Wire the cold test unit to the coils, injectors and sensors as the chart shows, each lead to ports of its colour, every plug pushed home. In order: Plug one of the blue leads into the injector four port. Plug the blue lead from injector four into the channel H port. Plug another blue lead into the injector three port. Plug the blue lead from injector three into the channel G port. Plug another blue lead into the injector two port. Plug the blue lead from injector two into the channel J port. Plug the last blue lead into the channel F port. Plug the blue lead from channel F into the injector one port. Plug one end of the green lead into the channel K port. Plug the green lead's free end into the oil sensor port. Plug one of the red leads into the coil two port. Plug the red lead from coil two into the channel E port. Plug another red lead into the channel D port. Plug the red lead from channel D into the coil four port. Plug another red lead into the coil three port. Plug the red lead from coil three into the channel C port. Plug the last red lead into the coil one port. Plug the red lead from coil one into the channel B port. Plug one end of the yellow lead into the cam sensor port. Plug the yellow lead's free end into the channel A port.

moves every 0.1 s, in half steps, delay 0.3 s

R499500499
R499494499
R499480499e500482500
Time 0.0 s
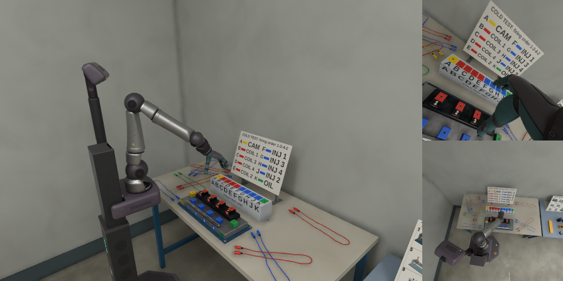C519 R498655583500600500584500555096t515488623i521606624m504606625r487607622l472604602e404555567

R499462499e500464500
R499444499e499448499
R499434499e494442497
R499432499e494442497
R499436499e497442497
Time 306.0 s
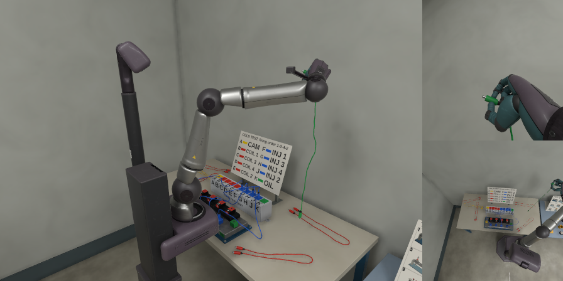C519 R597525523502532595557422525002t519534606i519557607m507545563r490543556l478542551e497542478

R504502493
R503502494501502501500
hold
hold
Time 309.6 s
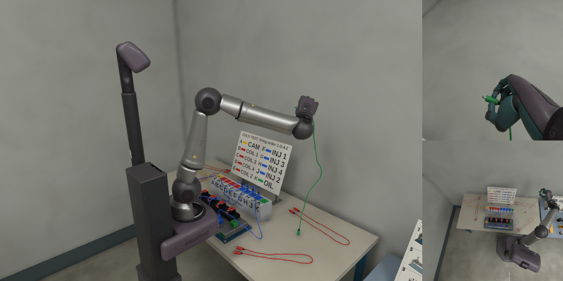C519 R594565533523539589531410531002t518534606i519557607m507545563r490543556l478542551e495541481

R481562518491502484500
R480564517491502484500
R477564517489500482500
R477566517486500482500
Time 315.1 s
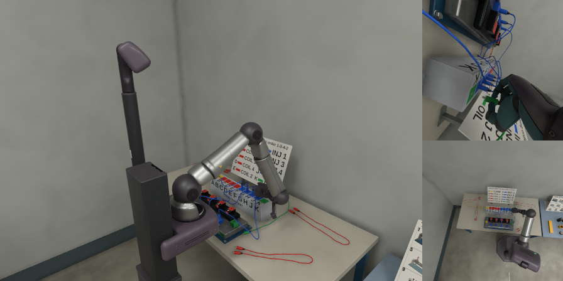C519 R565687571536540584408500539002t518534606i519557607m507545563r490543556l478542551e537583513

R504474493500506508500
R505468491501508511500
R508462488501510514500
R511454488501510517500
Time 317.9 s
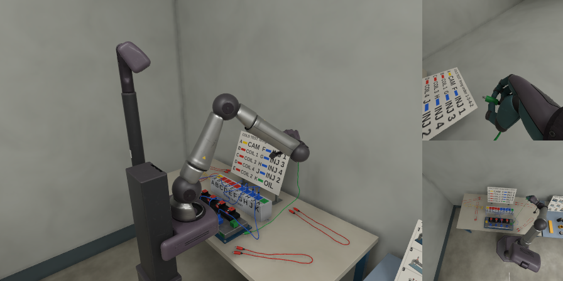C519 R587606549523560577487424563002t518534606i519557607m507545563r490543556l478542551e509548488

R528392469521512537500
R528394469521512537500
R528398469520512534500
R527402470519510533500
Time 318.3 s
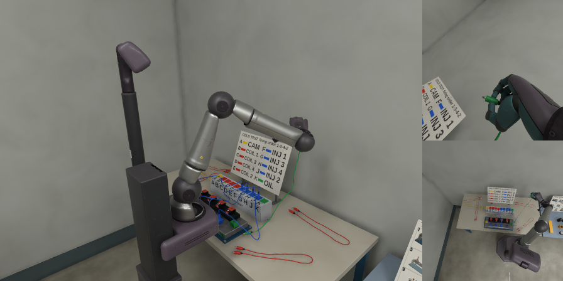C519 R592587544516556581511417555002t518534606i519557607m507545563r490543556l478542551e504545484

R522408472519510530500
R521416473519508527500
R520426475518508524500
R519434479517508520500
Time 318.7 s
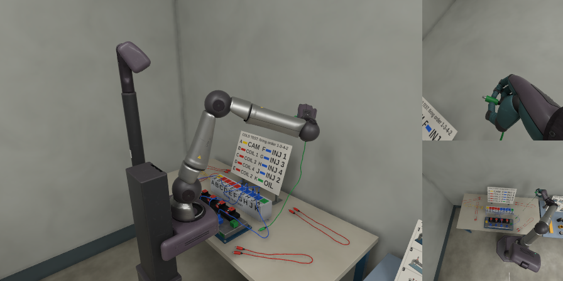C519 R597571539510550586530416545002t518534606i519557607m507545563r490543556l478542551e502544483

R516444482515508516500
R513454485514506515500
R510462485512506511500
R509470487509504508500
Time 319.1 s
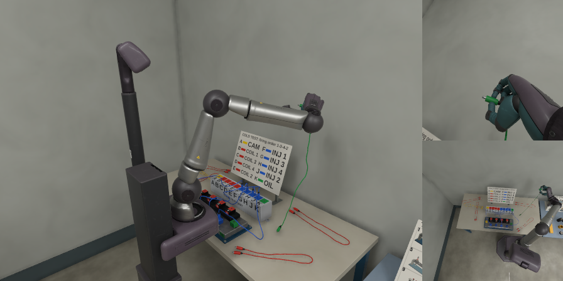C519 R600559536508542590543417535002t518534606i519557607m507545563r490543556l478542551e501543482

R508480488507506504500
R507488493506506503500
R504498496504504498500
R501506499503504497500
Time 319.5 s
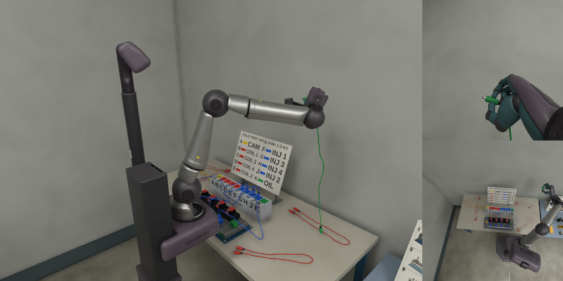C519 R602553534508537592549418529002t518534606i519557607m507545563r490543556l478542551e501543481

R500516500500504494500
R497524503497504492500
R495530503497504489500
R493534505495502488500
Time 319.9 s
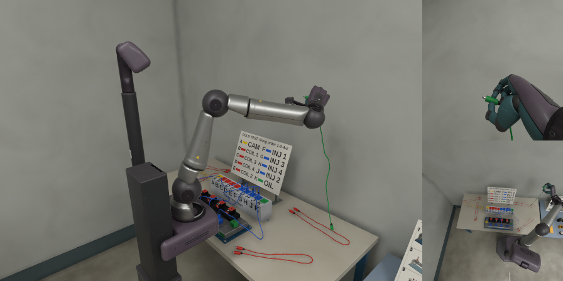C519 R603552533510535593550417526002t518534606i519557607m507545563r490543556l478542551e501543481

R493538505495502488500
R495538506494502486500
R495540506494504486500
R495540506494504486500
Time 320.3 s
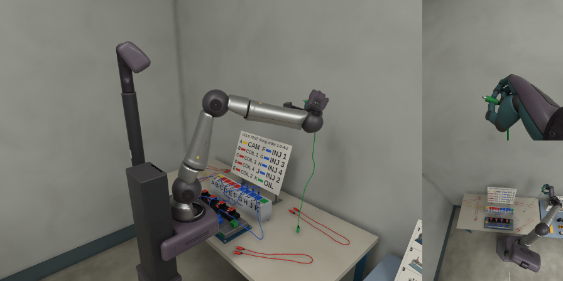C519 R603558534515536592546415526002t518534606i519557607m507545563r490543556l478542551e501543482

R495540506494504486500
R495540506494502486500
R495540506494502486500
R495538506495502488500
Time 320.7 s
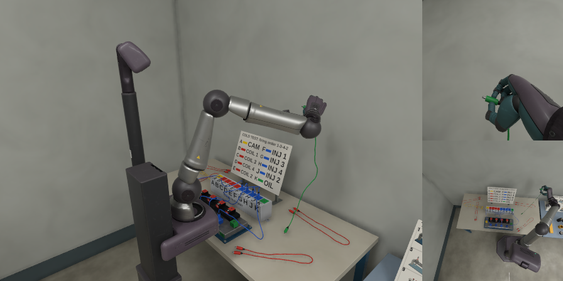C519 R603564535519538590540413529002t518534606i519557607m507545563r490543556l478542551e502544482

R495526503495502490500
hold
R496504499
hold
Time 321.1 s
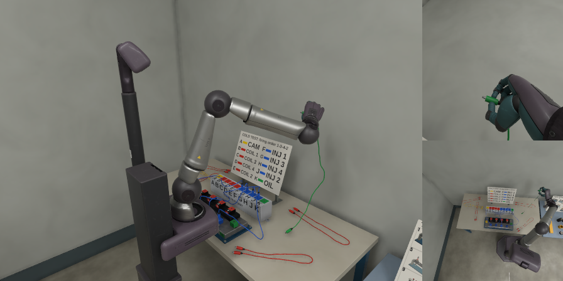C519 R603570536523540589534411531002t518534606i519557607m507545563r490543556l478542551e503544483

hold
hold
R497510500498502496500
R495524503497502492500
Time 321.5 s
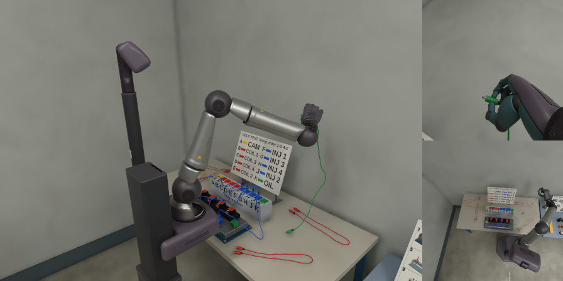C519 R603572536524540588532411532002t518534606i519557607m507545563r490543556l478542551e503544483

R495536506495502488500
R492540506494502486500
R491542508494502486500
R488542508492502485500
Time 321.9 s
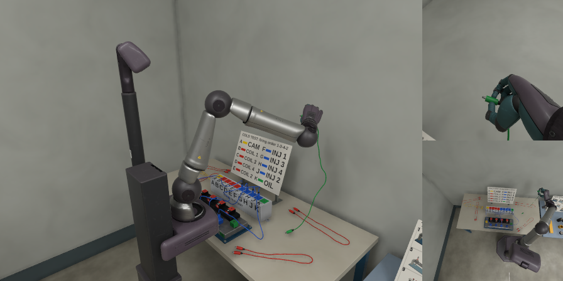C519 R602574537526541588530410532002t518534606i519557607m507545563r490543556l478542551e504544483

R485544508491500484500
R483546507491500484500
R481548507489498482500
R479550508489498482500
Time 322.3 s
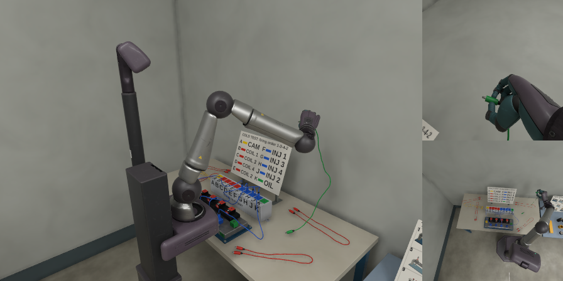C519 R601581538530542586523410536002t518534606i519557607m507545563r490543556l478542551e505545484

R475550510486496482500
R472552510485496481500
R469554510485494481500
R468556512485494481500
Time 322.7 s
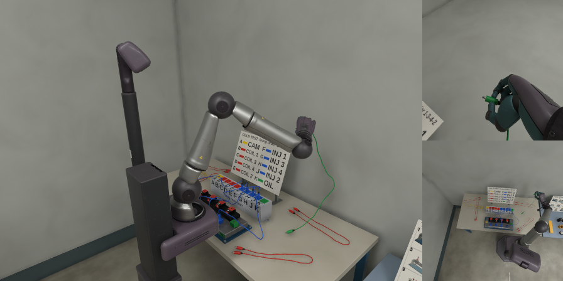C519 R599588539534543584516410540002t518534606i519557607m507545563r490543556l478542551e506546484

R465558512485492478500
R465560512483490477500
R461560511482490476500
R460560512482488476500t501508496i501492496
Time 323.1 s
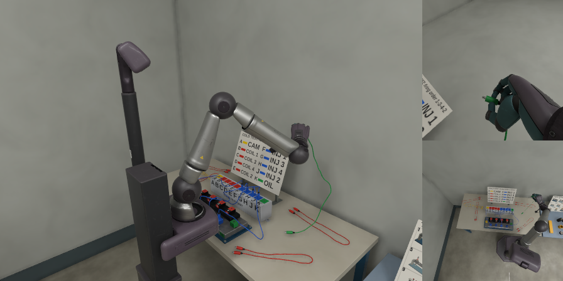C519 R595598541537547581504413549002t518534606i519557607m507545563r490543556l478542551e507546486

R455562511482488476500
R454564513482486476500
R454566513483486474500
R454566513481486473500
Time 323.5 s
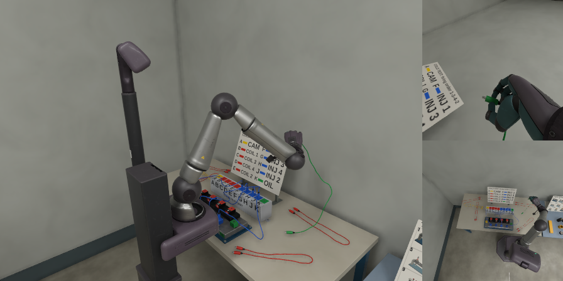C519 R589608543539549578490418557002t518534606i518557608m507545563r490543556l478542551e509547487

R454566513483484471500
R454564513483484471500
R453566514484484473500
R454566513484482473500
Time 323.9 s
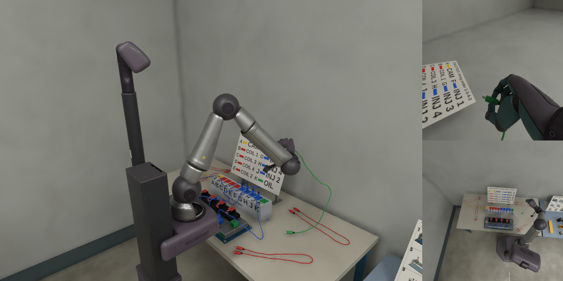C519 R583618545540551576476426563002t518534606i518557608m507545563r490543556l478542551e510548489

R452566511486482471500
R452566511486482471500
R454564513486482471500
R454564513488482471500
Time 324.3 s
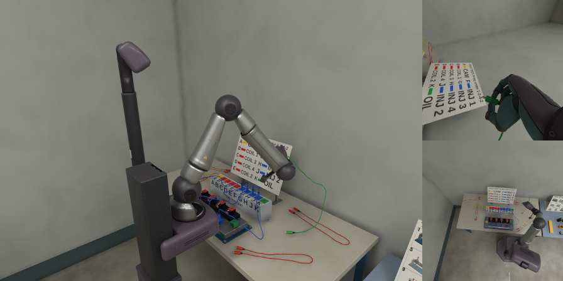C519 R575630548542552575457439566002t518534606i518557608m507545563r490543556l478542551e513551492

R454566513488480471500
R455566511488480471500
R455566511488480471500
R455564511490480469500
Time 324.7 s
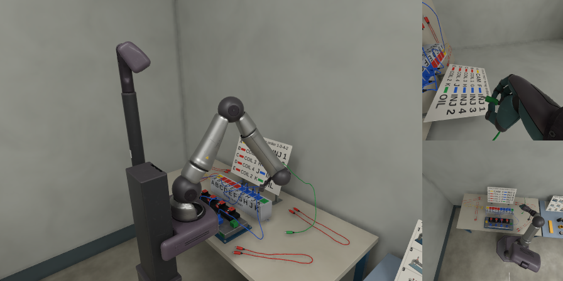C519 R568641550543550575442452565002t518534606i518557608m507545563r490543556l478542551e516553495

R458564514491478471500
R467566516491480471500
R474566520491480474500
R483566522493482475500
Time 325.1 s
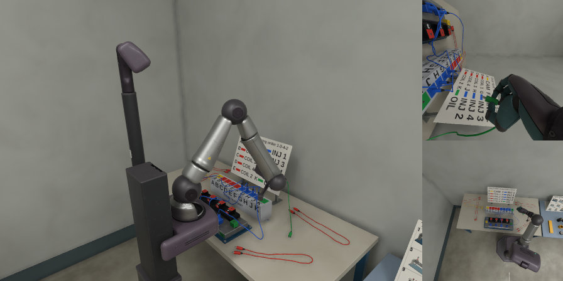C519 R561651552543548577428466561002t518534606i518557608m507545563r490543556l478542551e520557499

R489564525494482476500
R496562526495484479500
R500560527496484480500
R503558527496486483500
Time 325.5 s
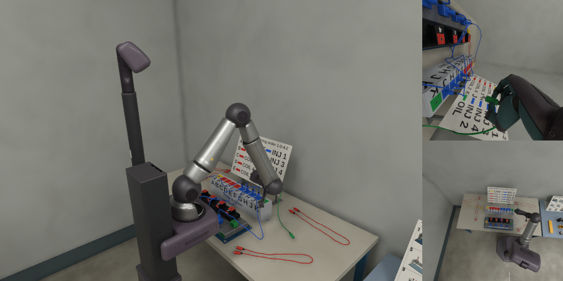C519 R557660555541545579419479554002t518534606i518557608m507545563r490543556l478542551e523560502

R504554525498488485500
R507550525496490486500
R510546525498490487500
R513542525498492490500
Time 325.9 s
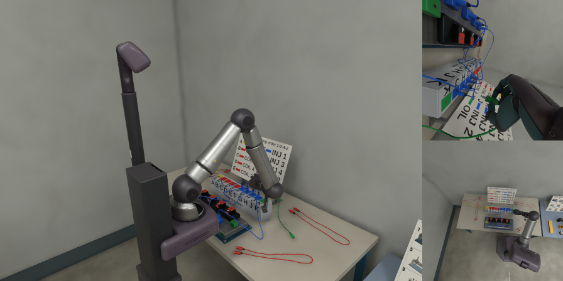C519 R557672560539542582412491546002t518534606i518557608m507545563r490543556l478542551e529569508

R517538523500494492500
R518534522498496493500
R520530520500496494500
R522526520
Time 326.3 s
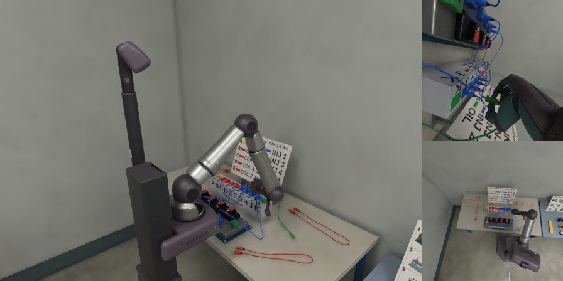C519 R559679565537541583409497542002t518534606i518557608m507545563r490543556l478542551e532575512

R524522518
R521518516
R515512510
R510510506
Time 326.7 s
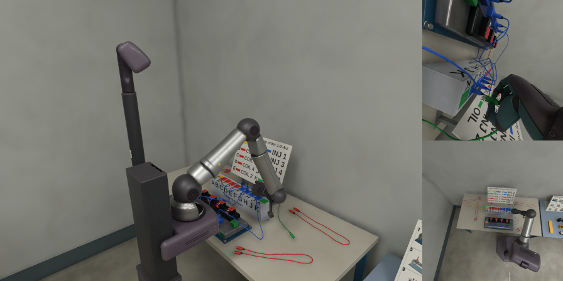C519 R562684569536540584408500540002t518534606i518557608m507545563r490543556l478542551e535580514

hold
hold
R500500500
hold
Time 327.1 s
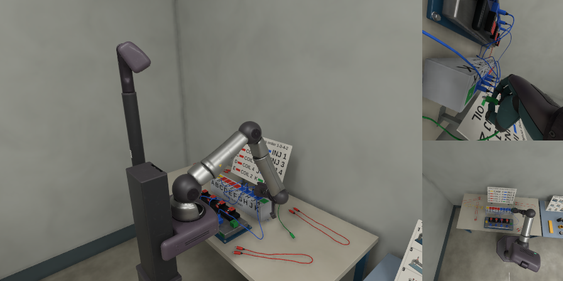C519 R565687571536540584408500540002t518534606i518557608m507545563r490543556l478542551e536583515

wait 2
R501508496501500501500
R503518494
R505524494502500504500
R504526496503500505500
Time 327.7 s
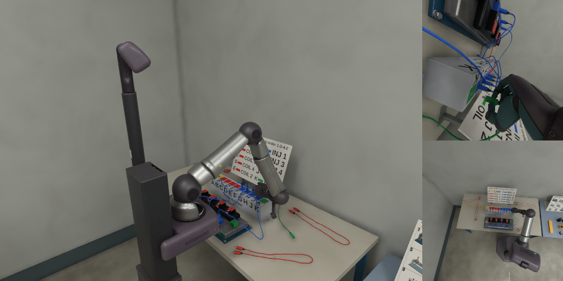C519 R565687571536540584408500540002t518534606i518557608m507545563r490543556l478542551e536583515

R503522497
R500520497
R500516497
R501514496500500503500
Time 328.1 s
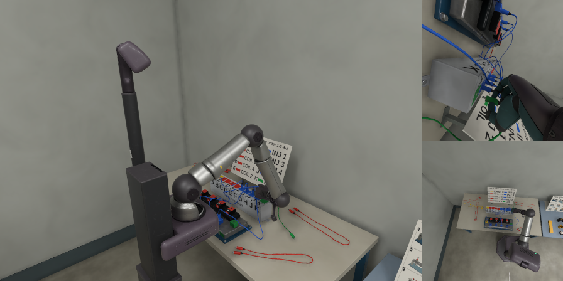C519 R566691570535540585408497540002t518534606i518557608m507545563r490543556l478542551e539588514

R503514497502500504500
R503514497503500505500
R503516497503500505500t501509496i502490494
R501518496502500507500t501511495i502489493
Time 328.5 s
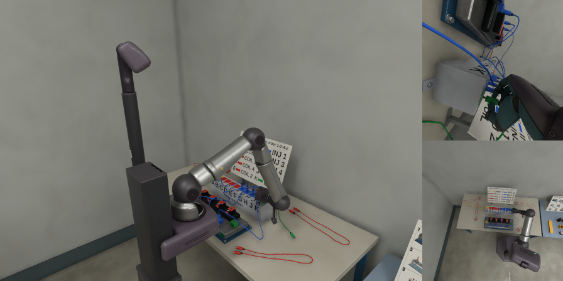C519 R566693570535540585408496540002t518534606i518557608m507545563r490543556l478542551e540590514

R501520496t502512494i503487492
R501520499t503514493i503486491
R501520499t504516492i504484490
Rt504517491i504483489
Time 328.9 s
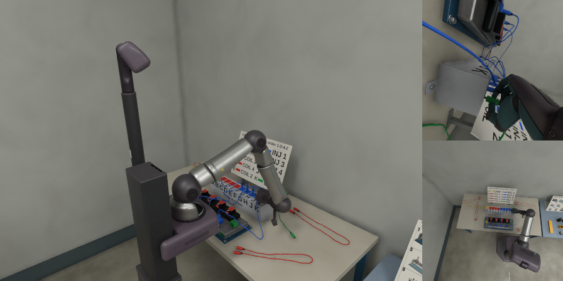C519 R566695570533539586408492539002t517534606i518557607m507545563r490543556l478542551e542593514

hold
hold
hold
R499504499497502495500t502509496i502490495
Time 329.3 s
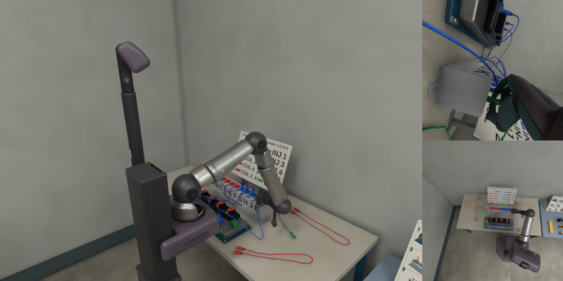C519 R566696570533540586408491539001t516535605i519557607m507545563r490543556l478542551e542594514

R497498497495502490500t501500500i500499500
R497498497497500489500t500498500i500502500
Rt500496501i500503500
Rt500492499i499509499m500499503r500499502l500499501
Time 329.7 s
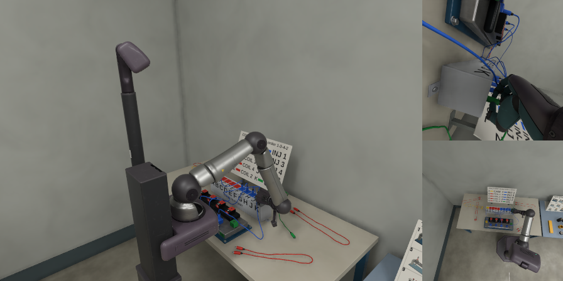C519 R566696570534540585409493540002t516535606i518558607m507545563r490543556l478542551e542593515

R497496497t500491501i498510500m500498507r500497503l501498505
R495496493t501495500i499507500m500498507r500498506l500499503
R492494488500500500500t501499501i500502501m500500506r500499504l501498503
R489488477i500499500m500500504l501498503
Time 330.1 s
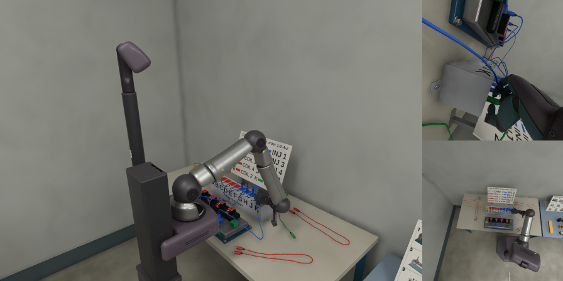C519 R566696570535540585408496540014t516526606i517567607m507544566r490542558l478541553e541592515

R485478468i500499500m500500503r500500502
R482462463r500500502
R484448461499500501500r500500504l500501503
R487438467497498503500t500503499i500497499r500500502l500501502
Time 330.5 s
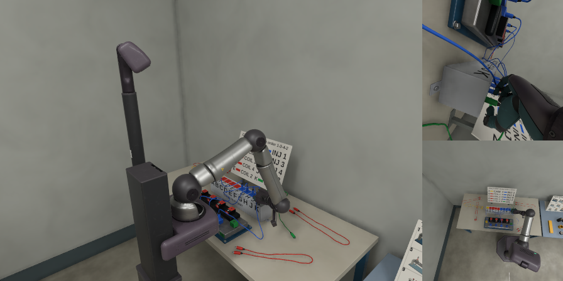C519 R565695568535540585408497540015t517525607i517568608m507543573r490540562l479539557e541591514

R489434474495496506500t500501500i500499500r500500502
R492440482492494506500t500503499i500497499
R494446489491492508500t500499500i500500501
R498454493489492509500t500502500i500498500
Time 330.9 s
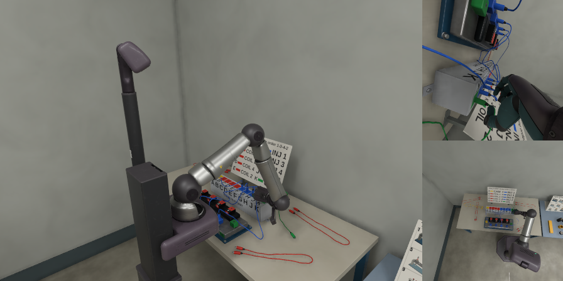C519 R563686562534541584408496539013t517527606i517566607m507543574r490540565l479539559e537582511

R500460494489492509500t500500501i500501501
R500464494491492510500i500501500
R500468494492494509500t500499500
R501472493492494509500
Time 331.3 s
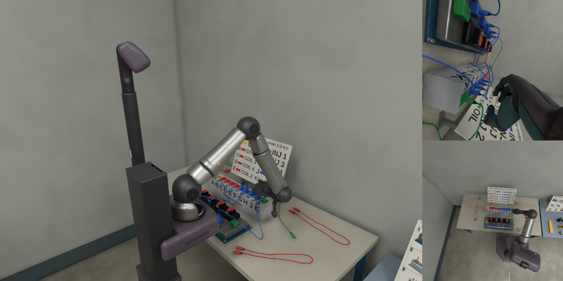C519 R562679561529547583407494536011t517528606i517565607m507543574r490540566l479539559e534576511

R503474494492494509500
R503476494492494509500
R503478494492494509500
R503478494492496509500
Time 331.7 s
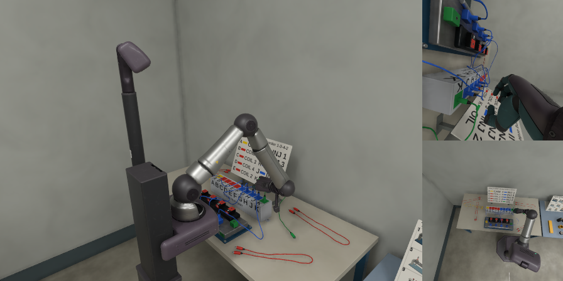C519 R562674560523553582406490533012t517527606i517567608m507543574r490540566l479539559e531572511

R504478493493496507500
R504478493493496507500
R502478491493494507500
R502476491493494507500
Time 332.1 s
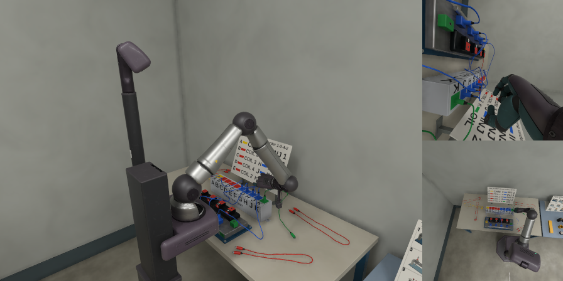C519 R562671559518557580406487531013t517527606i517567608m507543574r490540566l479539559e529571510

R501472493493494507500
R501470493492494506500
R501470493492494506500
R502468491492494506500
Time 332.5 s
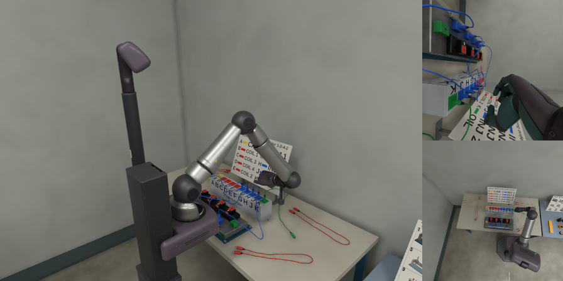C519 R563667558513561578405484528013t517527606i517567608m507543574r490540566l479539559e528569510

R502468491493494507500
R502470491492494509500
R501470493492494509500
R501472493493494507500
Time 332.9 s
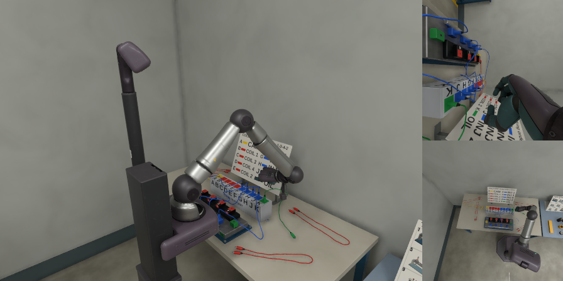C519 R563663557509565576405483526013t517527606i517567608m507543574r490540566l479539559e527568510

R500474492493494507500
R502476491493492507500
R500478492493492507500
R501482493495494509500
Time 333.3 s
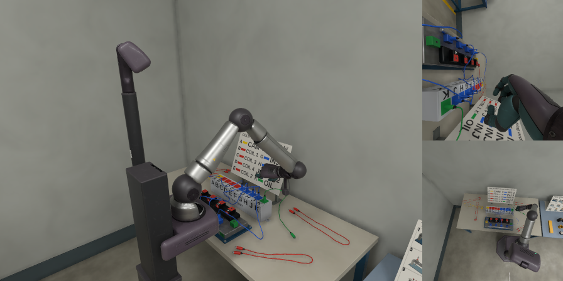C519 R563658556503568573405479523013t517527606i517567608m507543574r490540566l479539559e526567510

R500484494496494507500
R500488494497496506500
R501490496497496503500
hold
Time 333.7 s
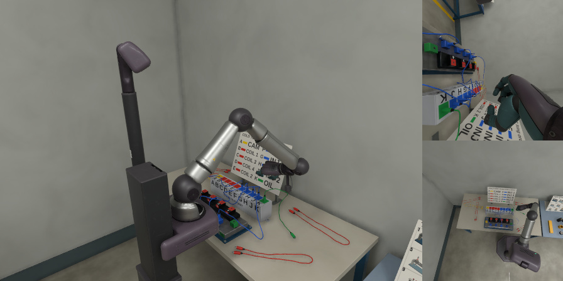C519 R563656555497571571405475521013t517527606i517567608m507543574r490540566l479539559e526567510

hold
hold
B501500500
B508496500
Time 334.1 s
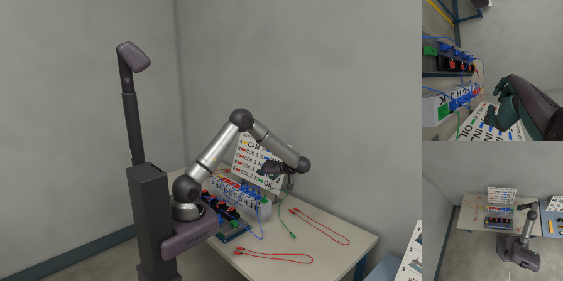C519 R564655554495571570405474519013t517527606i517567608m507543574r490540566l479539559e526567510

R499500499 B522488500
B535481500
B542477501
B541478501
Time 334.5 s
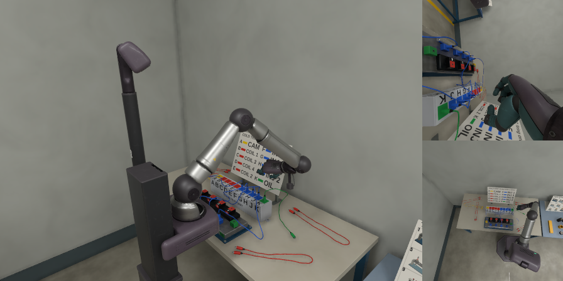C519 R567654555495572570405475519013t517527606i517567608m507543574r490540566l479539559e531567511

B532482500
B518490500
hold
hold
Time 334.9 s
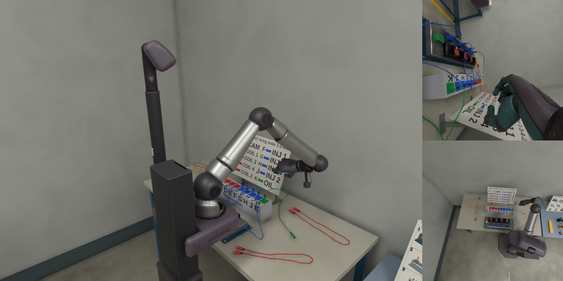C519 R588655559494572570405474519013t517527606i517567608m507543574r490540566l479539559e550567514

hold
hold
hold
hold
